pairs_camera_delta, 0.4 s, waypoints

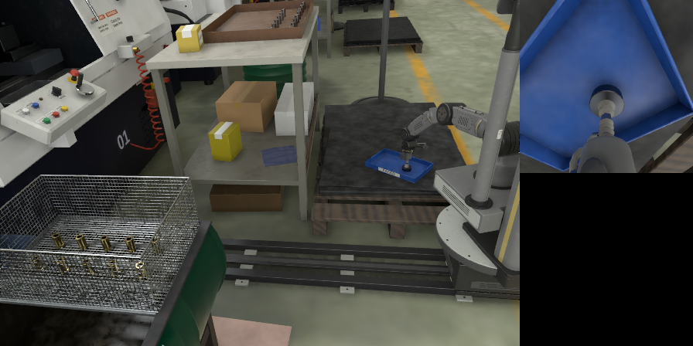R 797 -36 2219, 9 85 51, 32 46 -83, 0. Base. Camera 1246, -9 -85 -51

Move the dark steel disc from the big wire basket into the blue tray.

position x=+0 y=+3 z=+2 rotation rx=+0.4 ry=+0.0 rz=+0.0 | base forward=+0 left=+0 turn_left=-0.1
